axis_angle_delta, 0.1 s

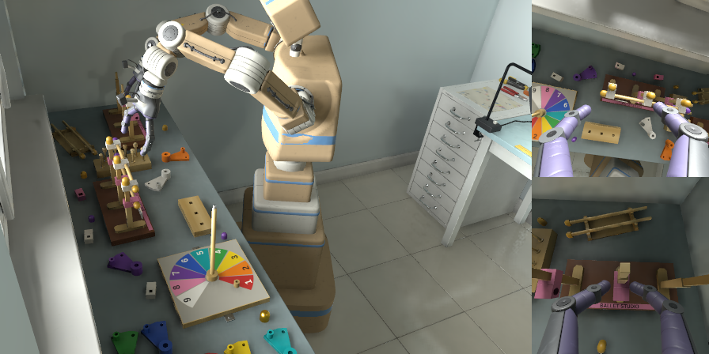R 650 -160 140, 48 21 -85, 41 -91 0, 27, tips 0 -22 145, 0 21 145. L 488 419 321, 32 9 -94, 63 -77 13, 91, tips 0 57 146, 0 -51 147. Base. Camera 198 1568 1051, -6 -81 -58, -100 1 9

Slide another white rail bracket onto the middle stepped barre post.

right position: -2.4 -0.2 1.9; rotation: -0.67 -0.04 0.74 2.7; gripper: 3.1; thumb: 0.0 -0.2 0.1; index: 0.0 0.3 0.1
left position: -0.9 2.5 -2.4; rotation: -0.18 -0.04 0.98 24.4; gripper: 7.6; thumb: 0.0 -0.7 0.0; index: 0.0 1.1 0.0
base: 0.0 0.0 0.0
